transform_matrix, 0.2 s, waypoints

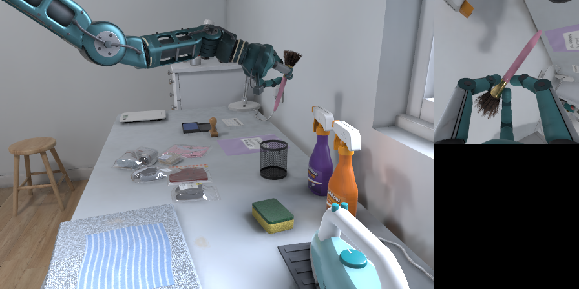R 743 -318 295, 86 -23 -46, 26 97 0, 18, tips 0 -20 152, 13 8 150, -15 8 150. Camera -171 -767 453, 75 57 -34, 59 -81 -4
matrix: -0.441 0.255 0.860 0.743 0.119 0.967 -0.226 -0.318 -0.890 0.003 -0.457 0.295; gripper: 0.018; thumb: 0.000 -0.020 0.152; index: 0.013 0.008 0.150; middle: -0.015 0.008 0.150

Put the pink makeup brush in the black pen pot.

matrix: -0.440 0.255 0.861 0.743 0.119 0.967 -0.226 -0.318 -0.890 0.003 -0.456 0.269; gripper: 0.004; thumb: 0.000 -0.014 0.149; index: 0.010 0.006 0.149; middle: -0.010 0.006 0.148
